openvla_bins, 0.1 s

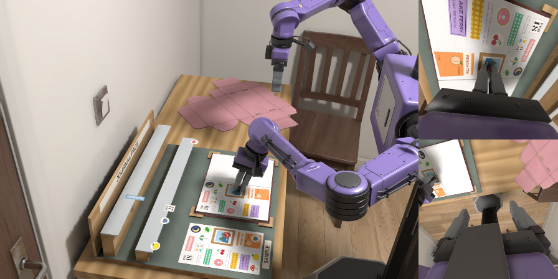R 221 -190 1450, -2 84 55, 18 -54 82, 94. L 94 141 1375, -30 77 56, -94 -34 -2, 10. Base. Camera 919, 2 -84 -55

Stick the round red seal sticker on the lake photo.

128 128 128 128 128 128 255 128 129 129 125 136 117 22 128 128 128
